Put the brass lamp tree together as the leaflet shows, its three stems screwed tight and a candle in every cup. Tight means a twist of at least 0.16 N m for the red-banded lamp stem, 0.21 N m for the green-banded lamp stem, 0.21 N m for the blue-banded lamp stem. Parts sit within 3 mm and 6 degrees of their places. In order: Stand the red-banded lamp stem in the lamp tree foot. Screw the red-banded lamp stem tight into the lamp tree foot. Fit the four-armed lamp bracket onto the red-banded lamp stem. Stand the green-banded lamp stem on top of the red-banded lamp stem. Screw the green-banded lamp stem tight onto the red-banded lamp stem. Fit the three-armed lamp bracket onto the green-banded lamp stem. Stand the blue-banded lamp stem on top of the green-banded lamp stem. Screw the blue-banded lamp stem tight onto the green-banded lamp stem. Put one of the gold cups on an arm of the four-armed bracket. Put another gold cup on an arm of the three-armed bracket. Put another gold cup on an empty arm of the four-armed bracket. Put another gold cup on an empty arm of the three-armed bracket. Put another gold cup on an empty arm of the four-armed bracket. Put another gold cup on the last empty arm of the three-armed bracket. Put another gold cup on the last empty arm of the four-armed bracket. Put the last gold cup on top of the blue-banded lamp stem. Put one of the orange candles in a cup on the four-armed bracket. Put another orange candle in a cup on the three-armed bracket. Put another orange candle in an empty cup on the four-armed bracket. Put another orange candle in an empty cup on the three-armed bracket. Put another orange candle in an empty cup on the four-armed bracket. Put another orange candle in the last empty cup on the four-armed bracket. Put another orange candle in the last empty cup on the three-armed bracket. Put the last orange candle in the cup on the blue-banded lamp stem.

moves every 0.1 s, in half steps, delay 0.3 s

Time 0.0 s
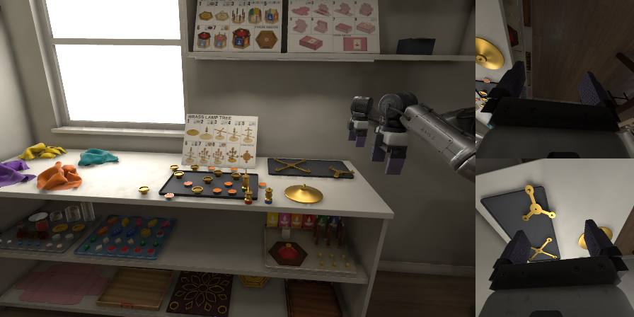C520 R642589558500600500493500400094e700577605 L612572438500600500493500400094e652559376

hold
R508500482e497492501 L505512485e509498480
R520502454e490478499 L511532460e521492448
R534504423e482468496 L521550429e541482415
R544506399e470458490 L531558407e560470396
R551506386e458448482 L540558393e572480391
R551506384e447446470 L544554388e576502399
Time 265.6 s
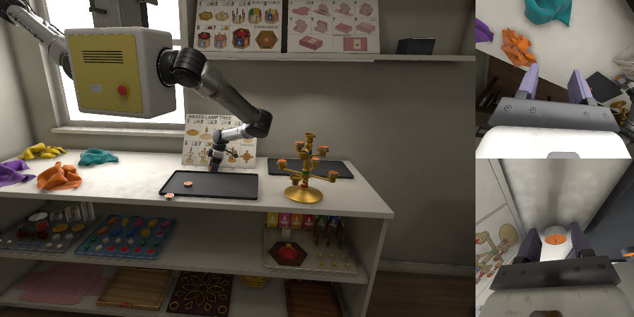C520 R468637588474597495519500402052e523560529 L315547602500600500595500532052e275452549

R500500500
hold
hold
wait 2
R502496501
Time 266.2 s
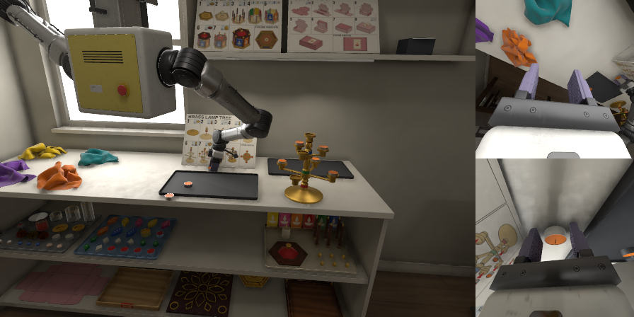C520 R468637588475597495519500402040e523560529 L315547602500600500595500532052e275452549

R509476497500504500500
R524454491500512500500
R550438477500526500500
R571430463500538500500
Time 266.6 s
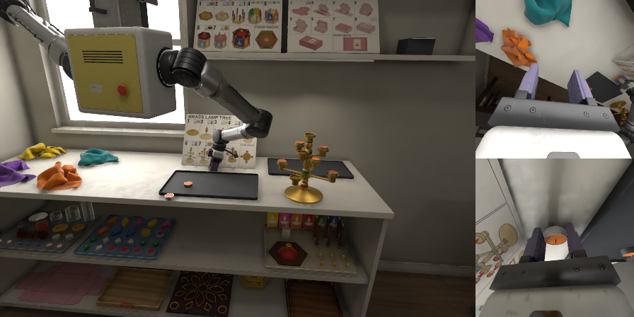C520 R468635588474597495518500402037e524559528 L315547602500600500595500532052e275452549

R583432446500548500500
R583442435499554502500
R580456423499558502500
R578464416498562499500
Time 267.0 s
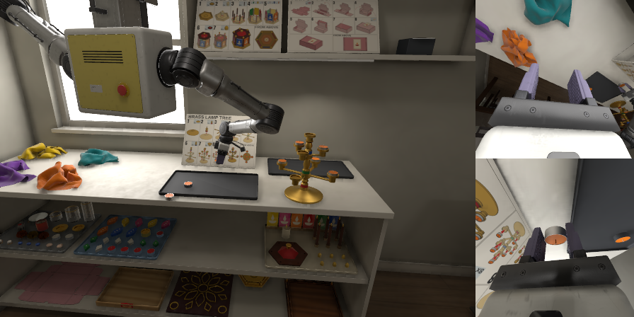C520 R482621580475597503492501400037e537551515 L315547602500600500595500532052e275452549

R576472410498564499500
R574476404500566500500
R571480401500568500500
R569480401499570502500
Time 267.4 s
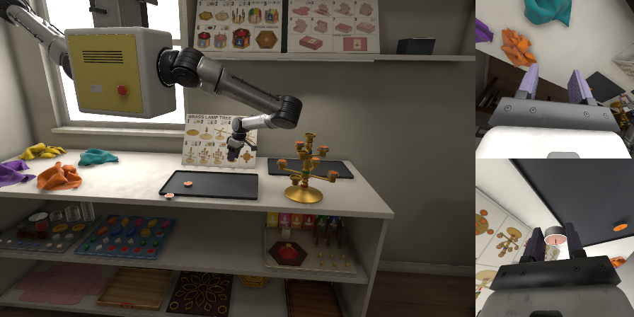C520 R499613563478597513449500414037e547539491 L315547602500600500595500532052e275452549

R567478400499570502500
R565474399500570500500
R561470398500570500500
R561466398500568500500
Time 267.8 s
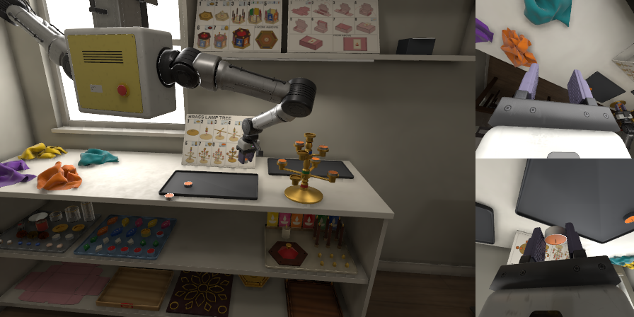C520 R513608542487597522413500450037e551521469 L315547602500600500595500532052e275452549

R565464399500566500500e478396440
R570468403500564500500e471410442
R578476410499562502500
R587488415499558502500
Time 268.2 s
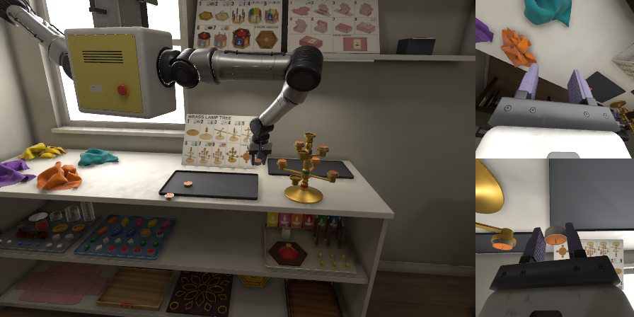C520 R527601520500597526400500498037e548497455 L315547602500600500595500532052e275452549

R597502429498552499500
R597514442498544499500
R583518458500534500500
R562518472501524498500
